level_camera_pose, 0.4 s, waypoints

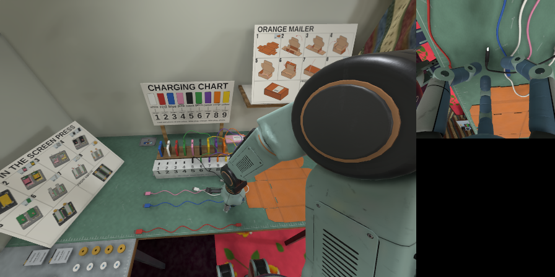R 98 645 252, 5 100 1, 54 -4 84, 27, tips 0 -15 147, 29 17 147, -13 8 147. Base. Camera 695, 0 71 71, 100 0 0
R524661313505600501554496584027t500500500i500500500m500500500 B500500500

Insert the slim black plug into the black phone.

R523662313500600501585499553027i499500500m500500501
